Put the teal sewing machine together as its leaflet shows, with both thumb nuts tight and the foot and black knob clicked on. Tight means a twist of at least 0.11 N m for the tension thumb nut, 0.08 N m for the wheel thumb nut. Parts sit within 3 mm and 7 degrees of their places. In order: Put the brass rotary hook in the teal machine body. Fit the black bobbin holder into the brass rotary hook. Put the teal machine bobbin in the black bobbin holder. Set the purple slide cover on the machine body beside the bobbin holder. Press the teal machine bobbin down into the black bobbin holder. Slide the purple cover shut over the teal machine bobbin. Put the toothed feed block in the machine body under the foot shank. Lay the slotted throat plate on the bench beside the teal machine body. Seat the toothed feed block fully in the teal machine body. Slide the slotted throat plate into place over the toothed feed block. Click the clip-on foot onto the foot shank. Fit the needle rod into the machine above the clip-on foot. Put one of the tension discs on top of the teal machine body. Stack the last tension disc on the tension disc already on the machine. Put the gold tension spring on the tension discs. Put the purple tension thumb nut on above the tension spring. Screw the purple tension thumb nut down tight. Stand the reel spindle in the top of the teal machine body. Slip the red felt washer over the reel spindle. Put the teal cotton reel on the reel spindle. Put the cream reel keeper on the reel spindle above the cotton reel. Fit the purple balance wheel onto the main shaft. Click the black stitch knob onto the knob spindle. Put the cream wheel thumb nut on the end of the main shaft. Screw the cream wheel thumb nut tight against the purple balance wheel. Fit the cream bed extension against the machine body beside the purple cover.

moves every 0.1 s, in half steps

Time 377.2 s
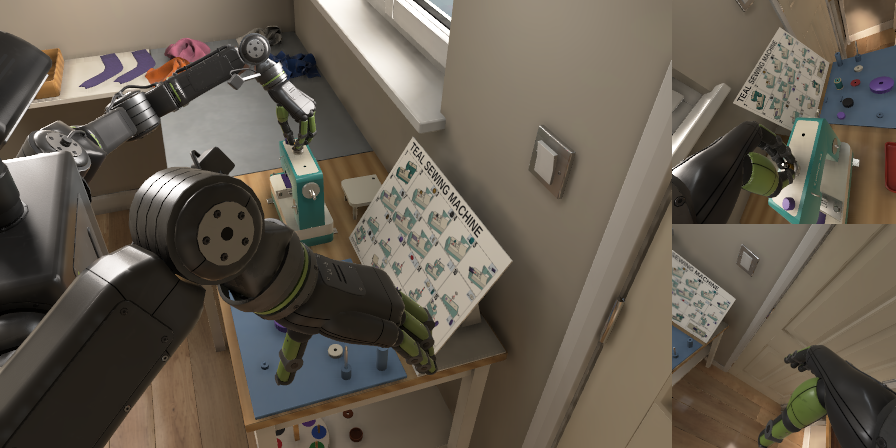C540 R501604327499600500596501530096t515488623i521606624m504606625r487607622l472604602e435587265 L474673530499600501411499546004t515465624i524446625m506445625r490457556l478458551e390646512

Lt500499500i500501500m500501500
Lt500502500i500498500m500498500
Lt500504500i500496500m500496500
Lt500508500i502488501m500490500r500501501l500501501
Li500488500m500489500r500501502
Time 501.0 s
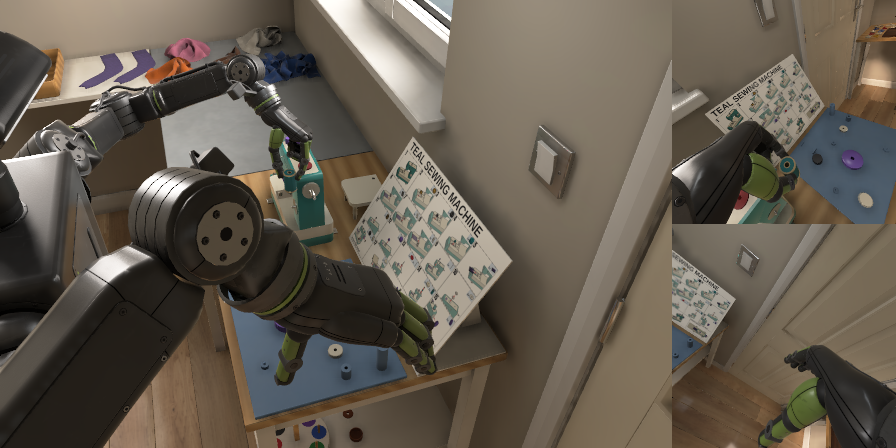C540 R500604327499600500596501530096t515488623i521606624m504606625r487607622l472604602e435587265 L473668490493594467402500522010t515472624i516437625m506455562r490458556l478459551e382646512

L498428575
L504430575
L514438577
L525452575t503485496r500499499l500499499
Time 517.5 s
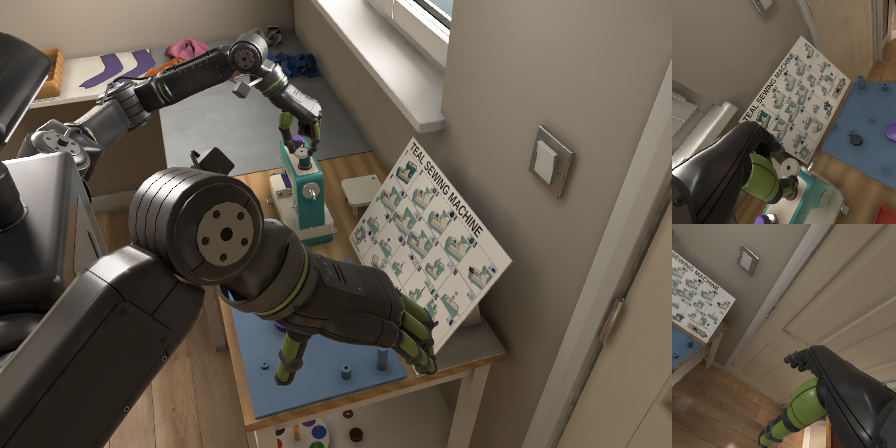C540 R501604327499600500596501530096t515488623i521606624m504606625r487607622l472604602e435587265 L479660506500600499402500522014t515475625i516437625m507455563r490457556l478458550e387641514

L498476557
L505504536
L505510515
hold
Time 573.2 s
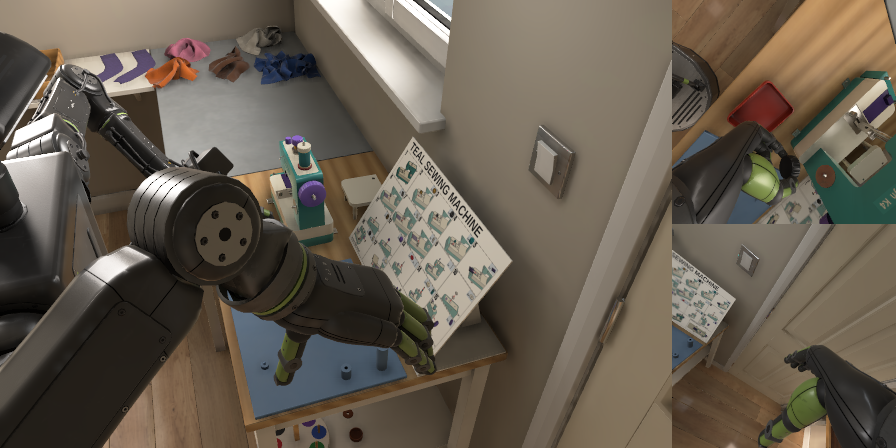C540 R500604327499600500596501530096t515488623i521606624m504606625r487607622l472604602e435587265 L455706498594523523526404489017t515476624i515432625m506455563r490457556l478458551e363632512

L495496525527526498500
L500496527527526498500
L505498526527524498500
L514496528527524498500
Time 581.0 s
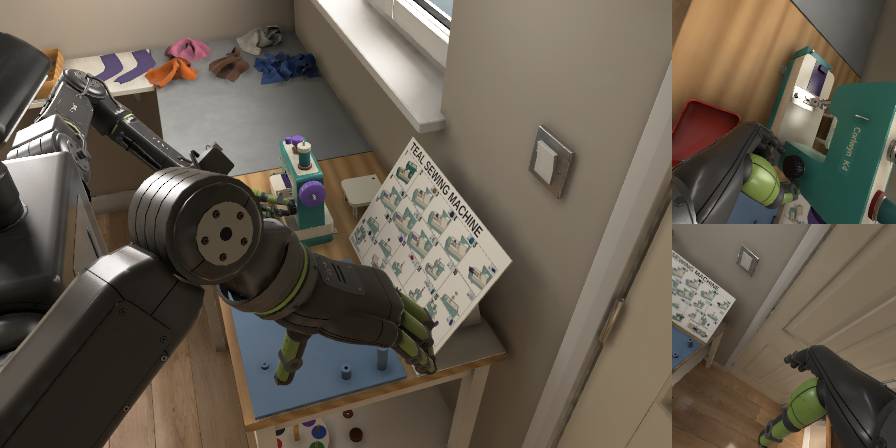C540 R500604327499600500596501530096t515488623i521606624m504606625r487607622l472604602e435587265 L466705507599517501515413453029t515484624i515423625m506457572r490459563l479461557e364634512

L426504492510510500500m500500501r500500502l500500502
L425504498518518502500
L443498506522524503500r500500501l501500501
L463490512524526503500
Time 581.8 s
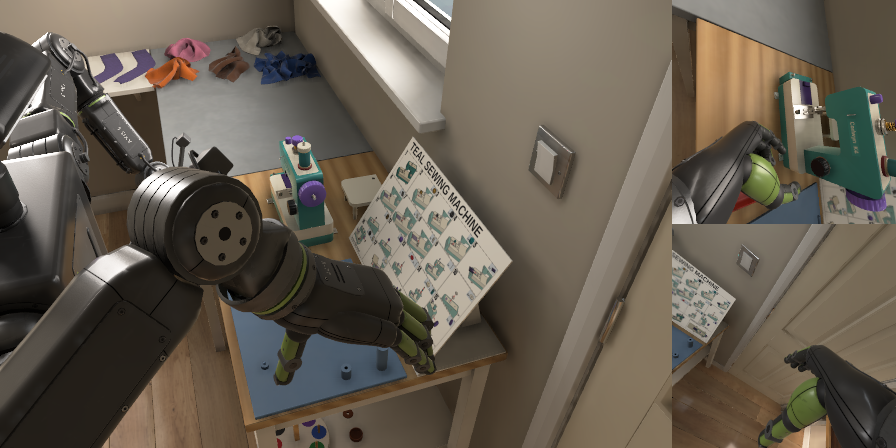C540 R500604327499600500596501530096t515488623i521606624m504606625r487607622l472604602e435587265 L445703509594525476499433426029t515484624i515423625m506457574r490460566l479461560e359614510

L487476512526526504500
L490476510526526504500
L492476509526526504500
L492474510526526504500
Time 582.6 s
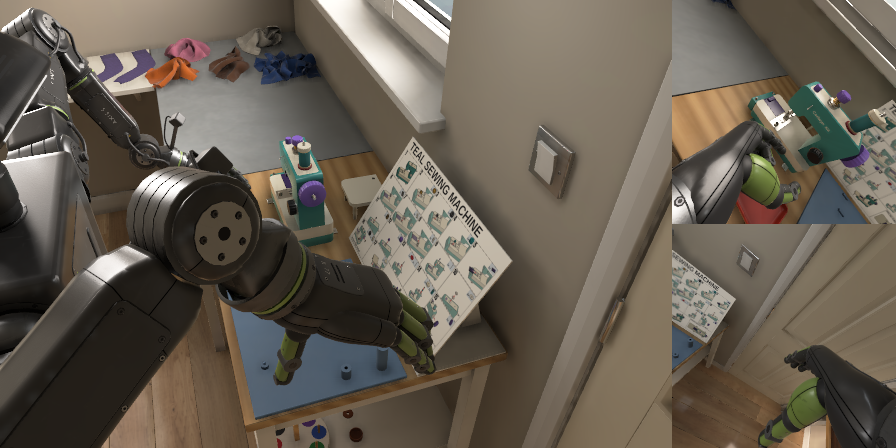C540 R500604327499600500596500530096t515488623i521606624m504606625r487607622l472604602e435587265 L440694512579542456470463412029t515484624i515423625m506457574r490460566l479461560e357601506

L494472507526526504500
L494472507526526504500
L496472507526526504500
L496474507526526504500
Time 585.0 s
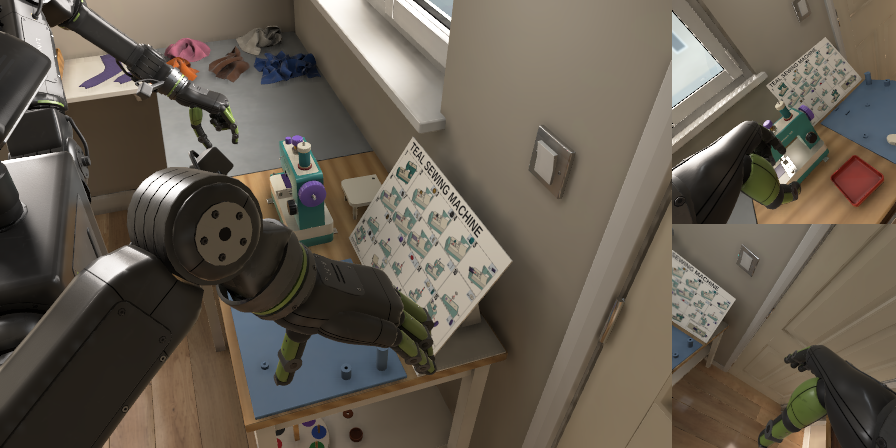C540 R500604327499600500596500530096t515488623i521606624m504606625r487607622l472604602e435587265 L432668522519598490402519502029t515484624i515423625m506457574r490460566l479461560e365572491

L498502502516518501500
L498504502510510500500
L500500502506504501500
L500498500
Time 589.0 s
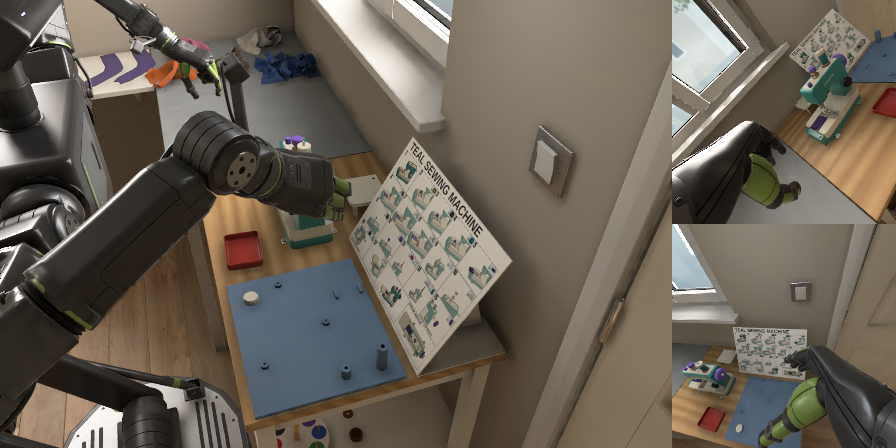C540 R482613402475575561597516519096t515488623i521606624m504606625r487607622l472604602e420601318 L412668581517599498402517512029t515484624i515423625m506457574r490460566l479461560e347572549

R514504556591528563500e516574483
R524500550594530576500e521582488
R536496543596530588500e524586493
R550502535599532601500e527592500
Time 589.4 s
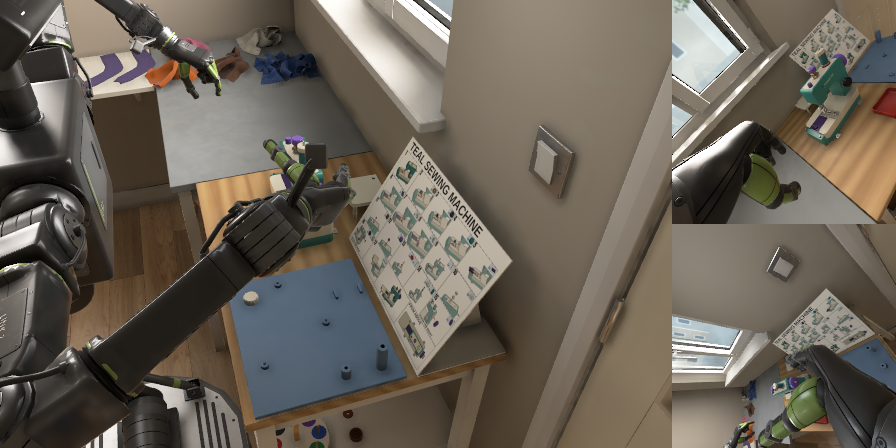C540 R487610415471500596581554524096t515488623i521606624m504606625r487607622l472604602e424618315 L413668581517599498402517512029t515484624i515423625m506457574r490460566l479461560e347572549

R562516526597532611500e527596506
R573540520595528621500e531596517
R575570524593524630500e532592523
R569608533587520639500
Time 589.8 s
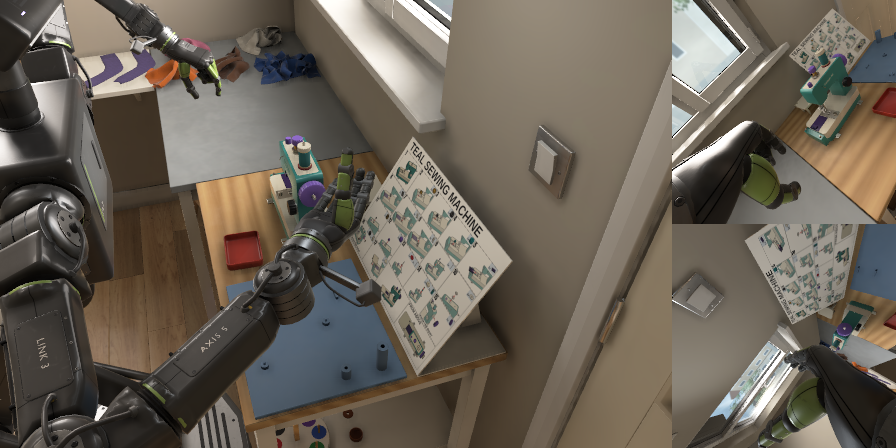C540 R506619421537432563516572568096t515488623i521606624m504606625r487607622l472604602e431639319 L413668581517599498402517512029t515484624i515423625m506457574r490460566l479461560e347572549

R551642548576516643500
R525666565565514645500
R497668571553514642500
R484642556540516627500
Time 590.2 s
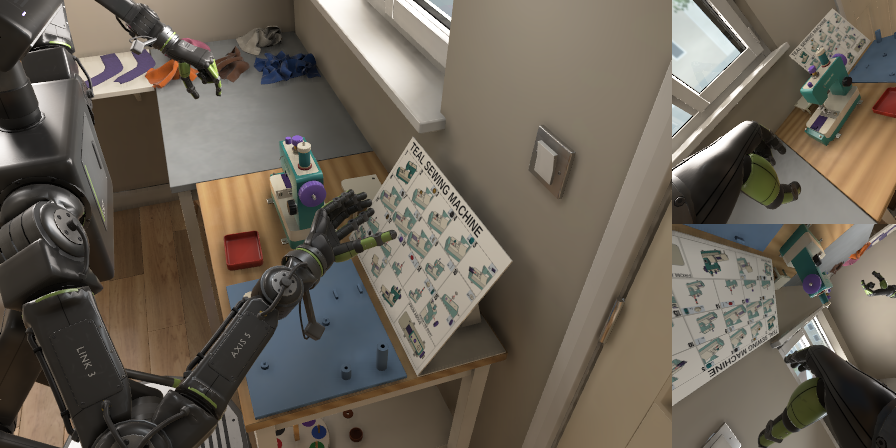C540 R513655434593485533471522593096t515488623i521606624m504606625r487607622l472604602e438657328 L413668581517599498402517512029t515484624i515423625m506457574r490460566l479461560e347572549

R481608531525518604500
R476588515513518591500
R465578513507516583500
R450572512502512578500
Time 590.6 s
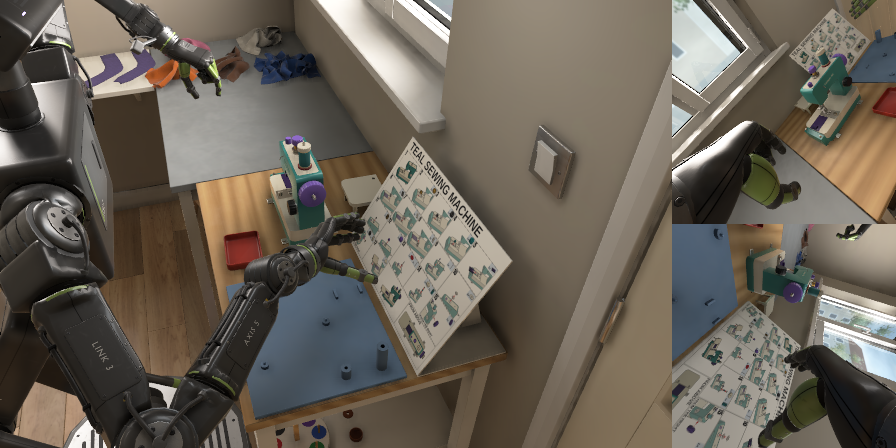C540 R506677438586546522478495597096t515488623i521606624m504606625r487607622l472604602e444659333 L413668581517599498402517512029t515484624i515423625m506457574r490460566l479461560e347572549

R443566510497510571500
R439556507494510564500e519494514
R436546505494508558500e518492512
R438536501491506549500e516494512
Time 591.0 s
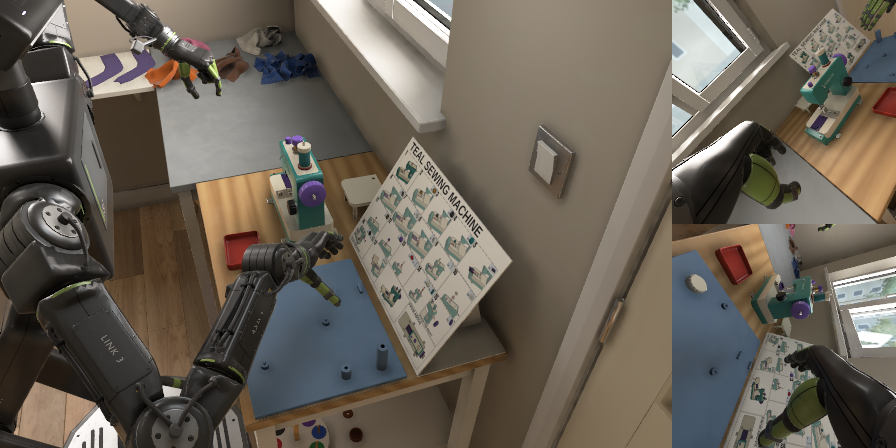C540 R492690439557581514488491599096t515488623i521606624m504606625r487607622l472604602e448658336 L413668581517599498402517512029t515484624i515423625m506457574r490460566l479461560e347572549

R445528498491504543500e512496509
R453520498492502535500e510496508
R462514496492502527500
R472508496494500517500
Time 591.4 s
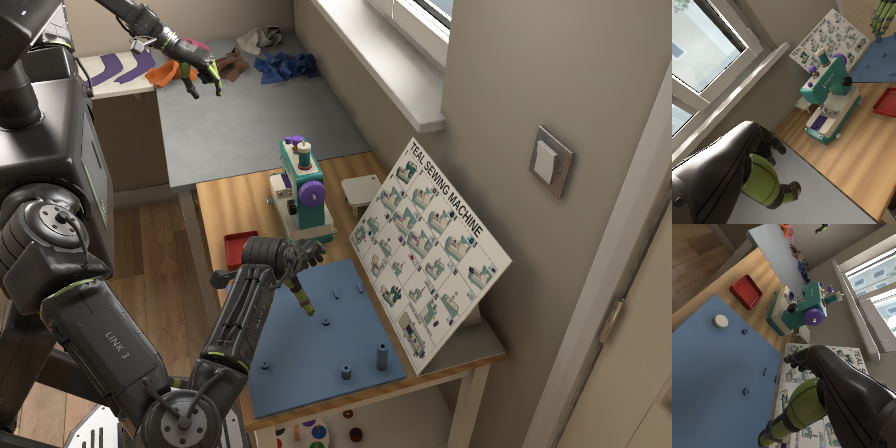C540 R482695439536593507492495600096t515488623i521606624m504606625r487607622l472604602e450657338 L413668581517599498402517512029t515484624i515423625m506457574r490460566l479461560e347572549

R484502499498500510500
R494500499
hold
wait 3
R501498496
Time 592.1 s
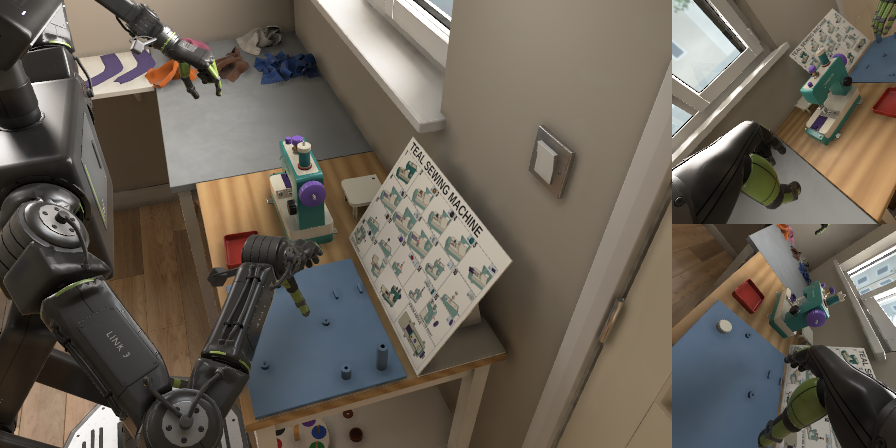C540 R480696439533594507492496600096t515488623i521606624m504606625r487607622l472604602e450657339 L413668581517599498402517512029t515484624i515423625m506457574r490460566l479461560e347572549

hold
hold
R498498498
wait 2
Ri499500500m500493500r500499500
Ri497500500m500467494r500480501l501492504
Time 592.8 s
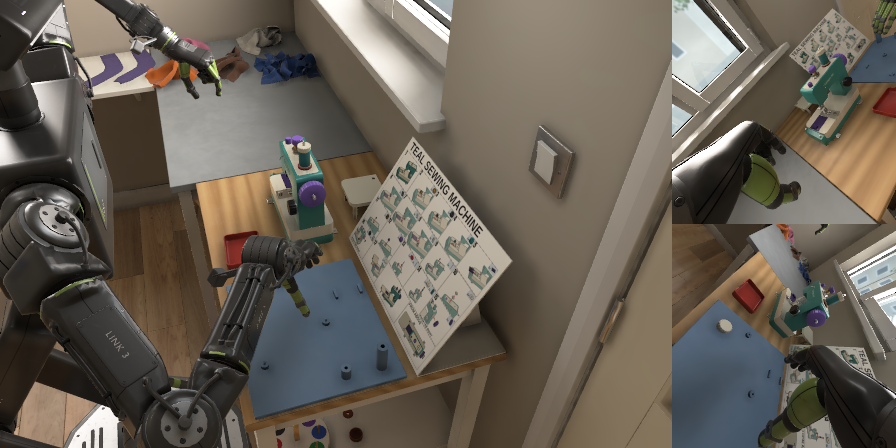C540 R480696438533594507492496600096t515488623i521606624m504605625r487607622l472604602e450657338 L413668581517599498402517512029t515484624i515423625m506457574r490460566l479461560e347572549

Ri495500500m501444473r501448487l503463506
Ri495500500m502448456r502436457l507439486
Rm502470460r502456447l507444457
Rm501491477r502484459l505472452
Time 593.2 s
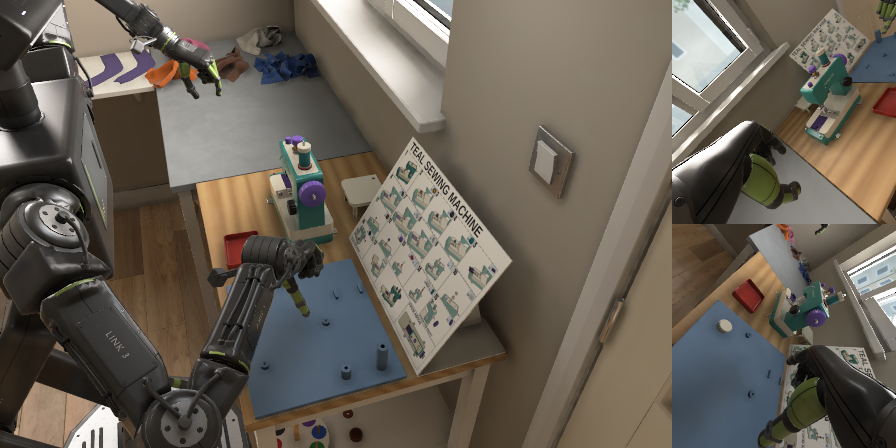C540 R480696438533594507492496600072t515488623i515605624m506544582r489540577l480539579e450657338 L413668581517599498402517512029t515484624i515423625m506457574r490460566l479461560e347572549

Rm501497491r501498485l501496470
Rm500500494r500500498l500501493
Rm500500496r500500498l500500498
R496502501500500502500t500509502i500485502r500501497
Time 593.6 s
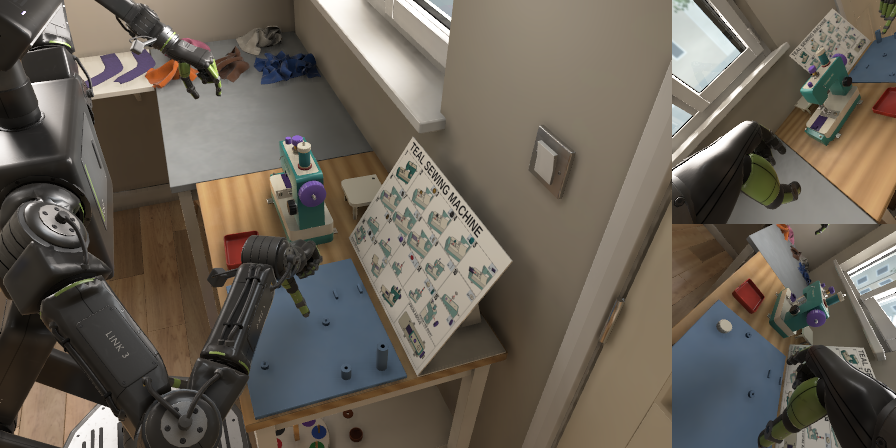C540 R480696438533594507492496600072t515488623i515605624m506544575r490540569l479539562e450657338 L413668581517599498402517512029t515484624i515423625m506457574r490460566l479461560e347572549

R484510509499500506500t500512502i500483502l500500498
R469518520497502512500t500513501i500485501
R451522530496502518500t500511500i500489500r500500499
R436524539496502520500t500509500i500489500
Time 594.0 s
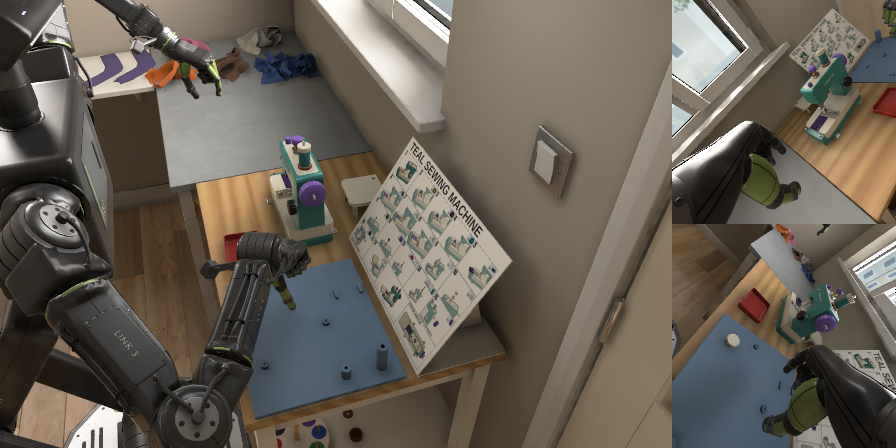C540 R474700443525597505493497600049t515502625i515587626m506543575r490540567l479539560e452661343 L413668581517599498402517512029t515484624i515423625m506457574r490460566l479461560e347572549

R431524544496502520500t500510500i500491500
R429528544498502520500t500510500i500496500
R430532542498502520500t500499500i500498500
R434536539496502520500t500508499i501488498m500500498r500500498l500500499
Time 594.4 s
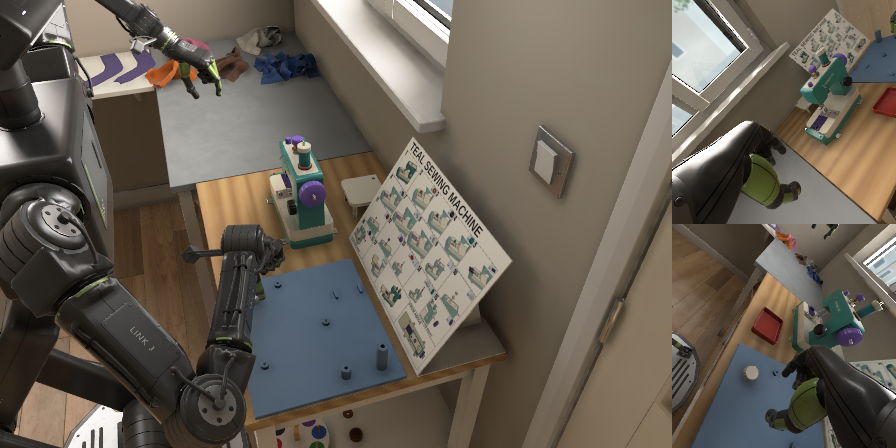C540 R458706452511599502495499600034t515512625i515579626m506543575r490540566l479539560e453670353 L413668581517599498402517512029t515484624i515423625m506457574r490460566l479461560e347572549

R445546535496502518500t500502500i500499500m500500499r499500500l500501500
R458552526499500514500m500500501r500500501l500501500
R477546511500500508500t500501500m500500501r500500501l500500501
R491532502499500504500
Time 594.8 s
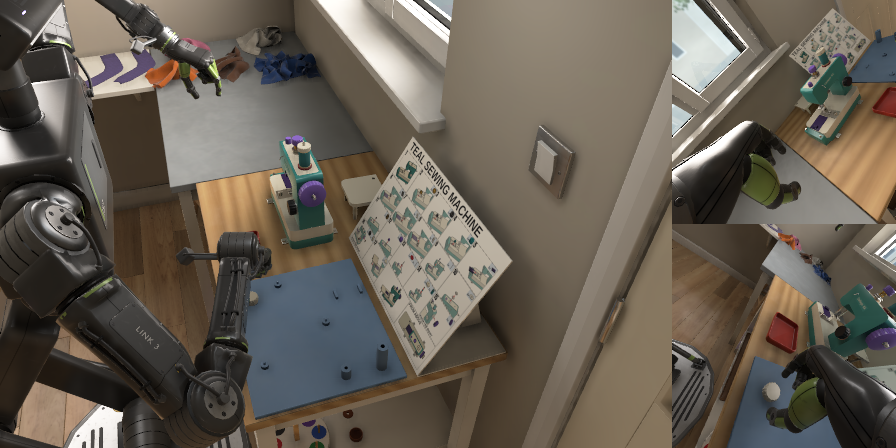C540 R448717458500600499495501600031t515515625i515577626m506543574r490540566l479539560e451677359 L413668581517599498402517512029t515484624i515423625m506457574r490460566l479461560e347572549

hold
R498502498
hold
hold
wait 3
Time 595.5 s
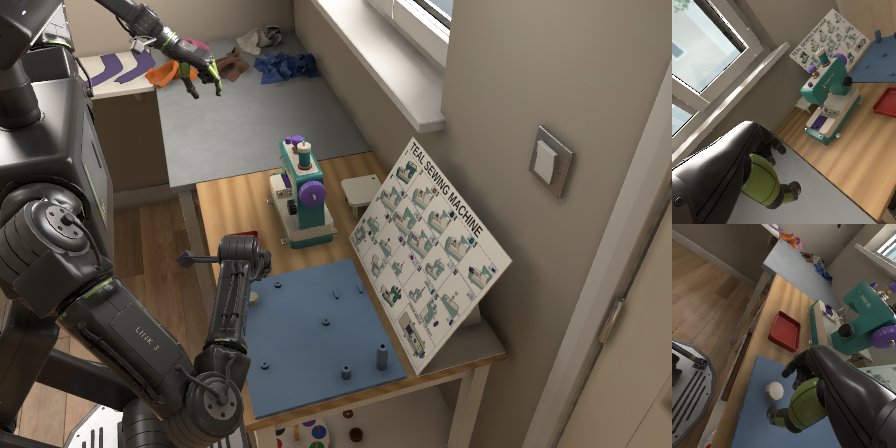C540 R448719458499600499495501600030t515516625i515578626m506543574r490540566l478539560e450678359 L413668581517599498402517512029t515484624i515423625m506457574r490460566l479461560e347572549

R503514505502500498500
R507528508
R503530505502500498500
R502522500
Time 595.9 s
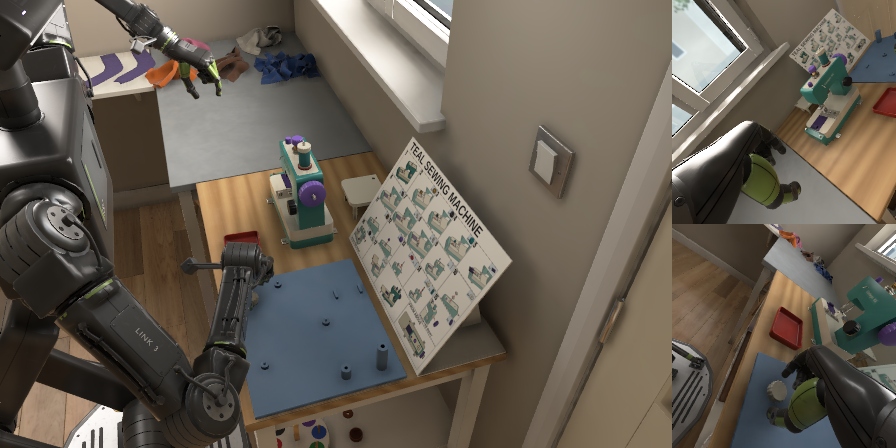C540 R449724460500600501495499600030t515516625i515578626m506543574r490540566l478539560e449679360 L413668581517599498402517512029t515484624i515423625m506457574r490460566l479461560e347572549

R500512498
hold
hold
Rt500506500i500495500
hold
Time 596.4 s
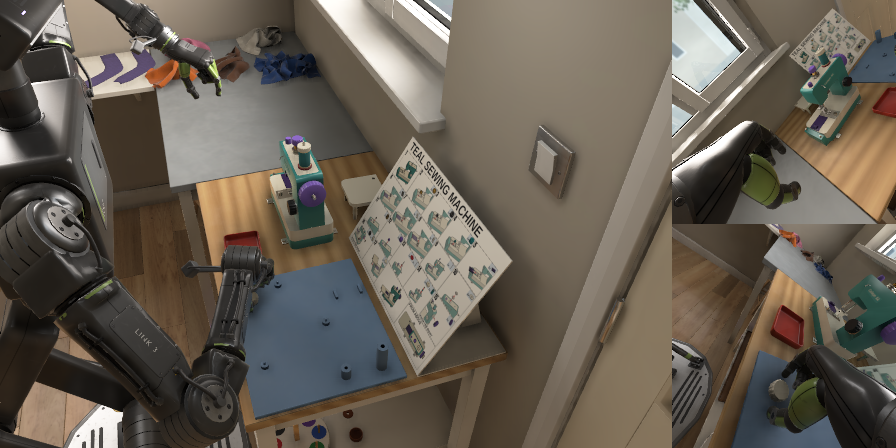C540 R449725460500600501495499600029t515516625i515577626m506543574r490540566l478539560e448680360 L413668581517599498402517512029t515484624i515423625m506457574r490460566l479461560e347572549

Ri500495500
Rt500505500i500494500
Rt500504500i500494500
Rt500504500i500494500
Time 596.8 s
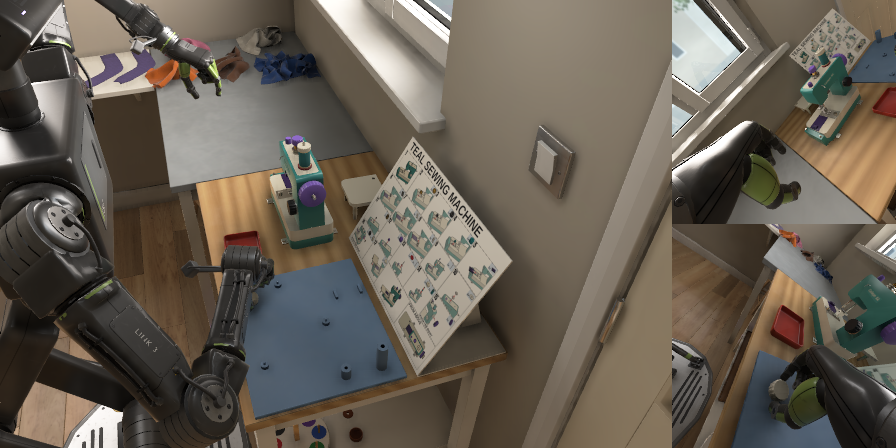C540 R449725460500600501495499600019t516523625i515570626m506543574r490540566l478539560e448680360 L413668581517599498402517512029t515484624i515423625m506457574r490460566l479461560e347572549

Rt500505500i500494500
Ri500496500
Rt500505499i501494499r500500499l500500499
Rt500510497i501489496m500500497r500500497l501500497
Rt501515496i502485495
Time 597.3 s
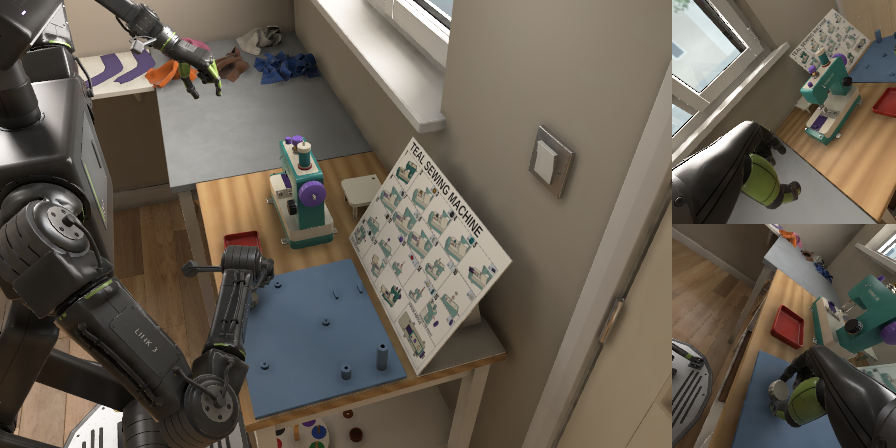C540 R449725460500600501495499600015t516525625i516567626m506543574r490540565l478539559e448680360 L413668581517599498402517512029t515484624i515423625m506457574r490460566l479461560e347572549

Rm500500497r500500497
Rt501516496i502486496m500500497r500500497l501500497
Rm500500497
Rm500500497r500500497
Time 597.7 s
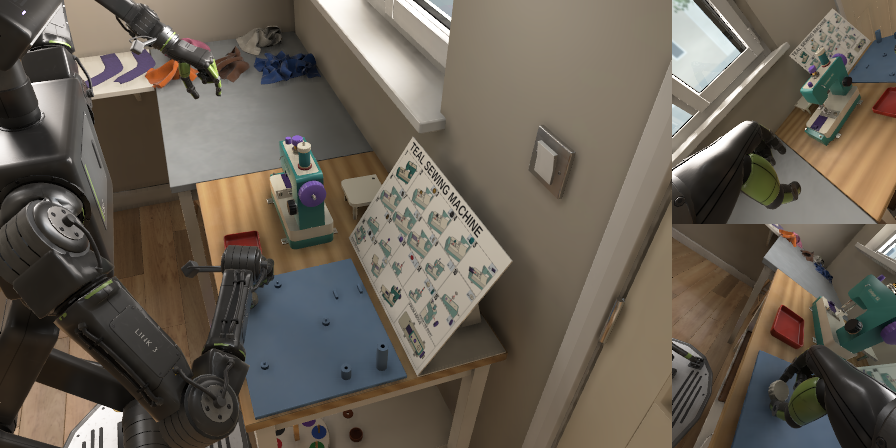C540 R449725460500600501495499600014t516525624i516566625m506544569r490540562l479539556e448680360 L413668581517599498402517512029t515484624i515423625m506457574r490460566l479461560e347572549

R498494500t501515496m500500497r500500497l500500498
R500478498
R504462499503504505500m500500497r500501497l500500498
R510462500505512513500
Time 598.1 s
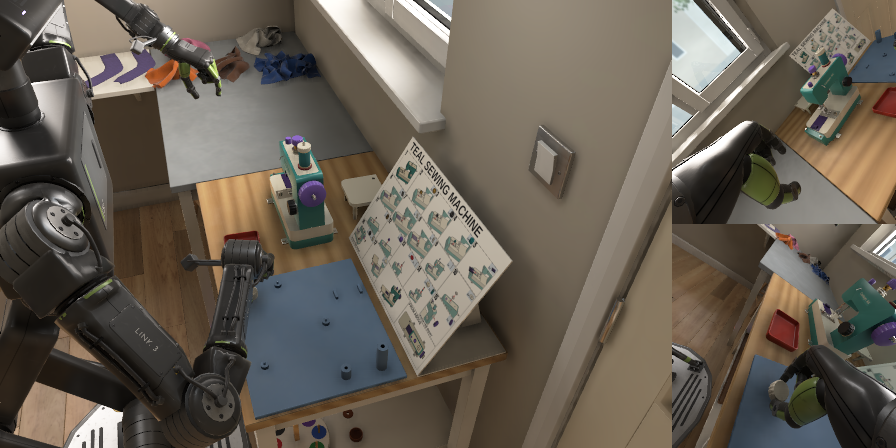C540 R450720460498600502498498600014t516526624i515566625m506544566r490540558l479539553e449679359 L413668581517599498402517512029t515484624i515423625m506457574r490460566l479461560e347572549

R516472501508518520500m500500497l500501498
R520482502509520524500
R522488503511522527500m500501498r499501499
R524492503510524529500
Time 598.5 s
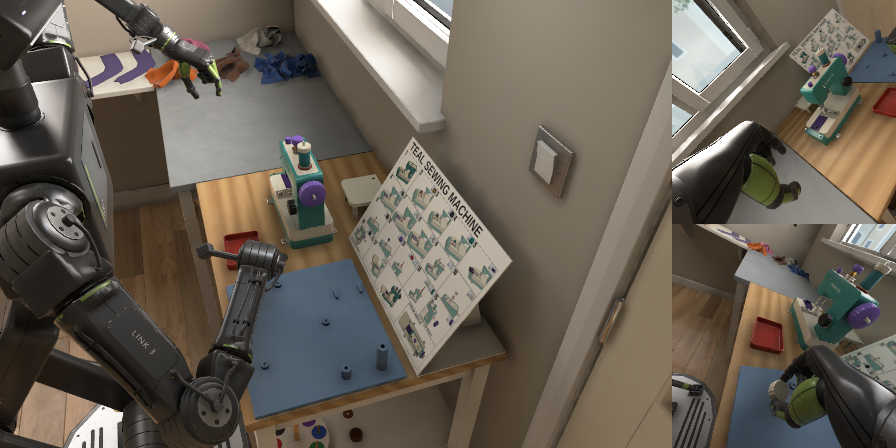C540 R453717461482598509512493599014t516526624i515566625m506544563r490541557l479540552e449678358 L413668581517599498402517512029t515484624i515423625m506457574r490460566l479461560e347572549

R523494505511524527500m500501499r500501499l500501499
R525494505511522527500
R526494504511522527500
R526494504511522527500r499502499l500501500
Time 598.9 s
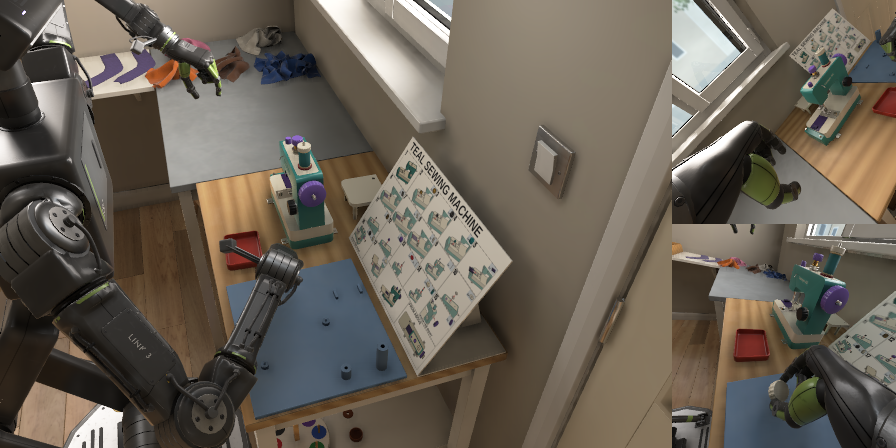C540 R459715463463590523533490594015t516526624i515566625m506545562r490542556l478541551e447679357 L413668581517599498402517512029t515484624i515423625m506457574r490460566l479461560e347572549

R525494505509524526500
R525494505509524526500
R527492506511522525500
R525490505511522525500
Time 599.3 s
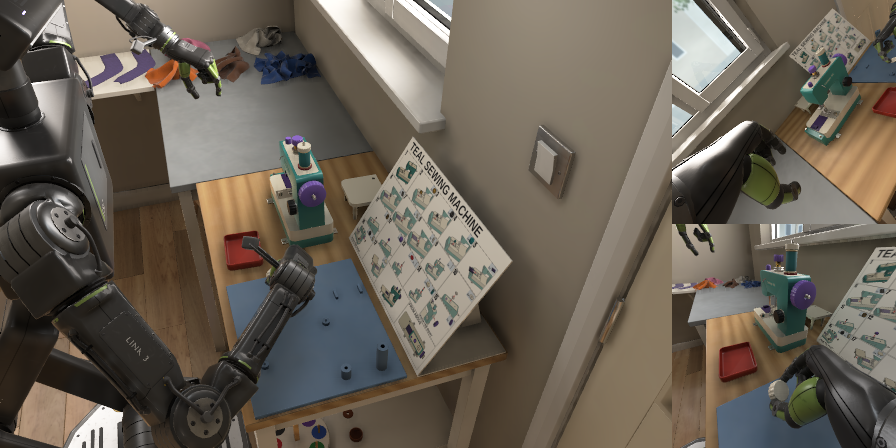C540 R464713465451579536550492586015t516526624i515566625m506545562r489543556l478542551e446680357 L413668581517599497402517512029t515484624i515423625m506457574r490460566l479461560e347572549

R525490505511522527500
R525490505511522527500
R525488507511524527500
R525486507509524526500
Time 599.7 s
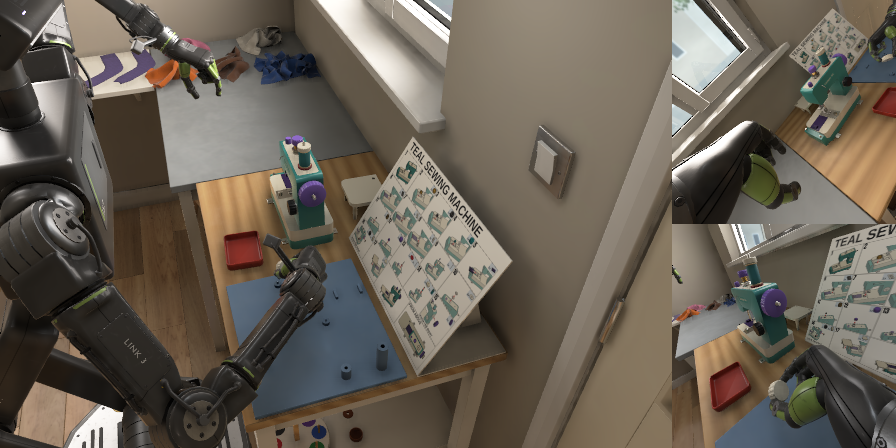C540 R470711468443564551566498575015t516526624i515566625m506545562r489543556l478542551e444682358 L413668581517599497402517512029t515484624i515423625m506457574r490460566l479461560e347572549

R525486507509522526500
R525482507511522527500e499502504
R523482507511522527500
R523480507511524525500
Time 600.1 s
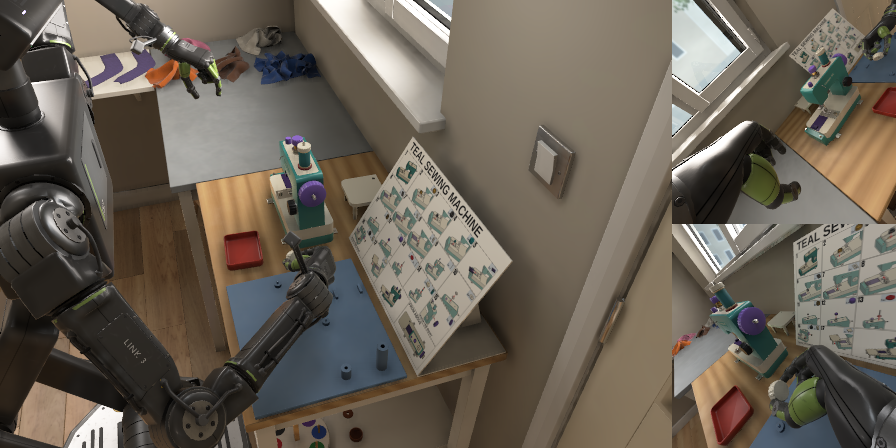C540 R475707470441548565577507564015t516526624i515566625m506545562r489543556l478542551e444683359 L413668581517599498402517512029t515484624i515423625m506457574r490460566l479461560e347572549

R523480509511524527500
R522478511511522527500
R520478512509522526500
R520476512509522526500
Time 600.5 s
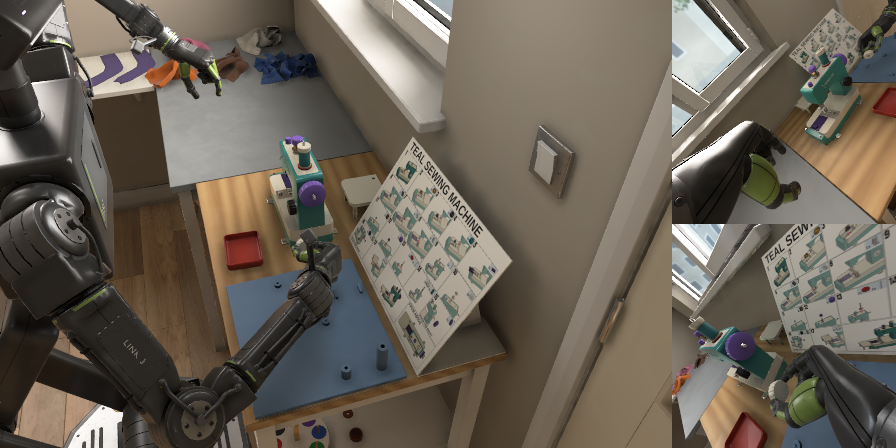C540 R480701474445531578584520551015t516526624i515566625m506545562r489543556l478542551e443685360 L413668581517599497402517512029t515484624i515423625m506457574r490460566l479461560e347572549

R519474514511524527500
R517474516511524527500
R516474520511522527500
R513472523511522527500
